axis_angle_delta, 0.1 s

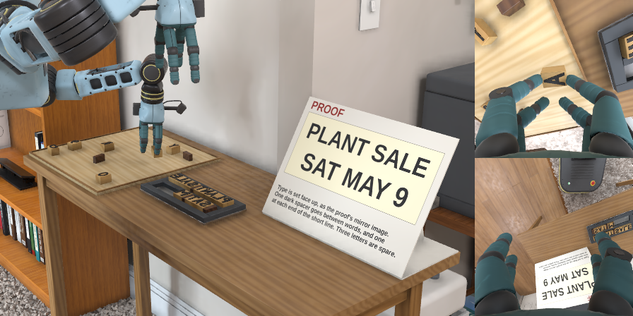R 343 -279 425, 0 0 -100, 0 100 0, 112, tips 19 -66 131, 19 66 131, -19 66 131, -19 -66 131. L 394 301 79, -7 12 -99, -13 -98 -11, 30, tips 19 23 131, 19 -23 131, -19 -15 129, -19 16 129. Base. Camera 47 -1586 736, 28 90 -34, 95 -30 0

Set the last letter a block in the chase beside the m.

right position: 0.0 0.0 0.0; rotation: 0.72 -0.65 -0.24 0.1; thumb: 0.0 0.0 0.0; index: 0.0 0.0 0.0; middle: 0.0 0.0 0.0; ring: 0.0 0.0 0.0
left position: 0.3 -7.6 0.0; rotation: 0.02 0.00 -1.00 30.5; gripper: 1.5; thumb: 0.0 -0.5 -0.1; index: 0.0 0.7 -0.1; middle: 0.0 -0.2 0.1; ring: 0.0 0.2 0.1
